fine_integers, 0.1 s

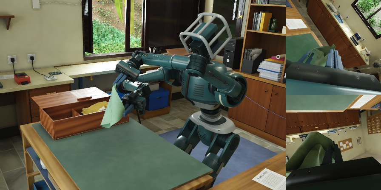R 604 62 265, 85 45 -27, -47 88 0, 8. L 610 7 392, 82 37 -43, 55 -72 44, 2. Base. Camera 1230 1089 764, -55 -77 -32, -82 57 3
60365,6170,26538,-4487,17971,3356,841,60966,663,39163,23474,11635,16488,240,0,0,0

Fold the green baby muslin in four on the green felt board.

60349,6173,26539,-4487,17956,3359,0,60965,658,39168,23477,11617,16494,213,0,-21,0
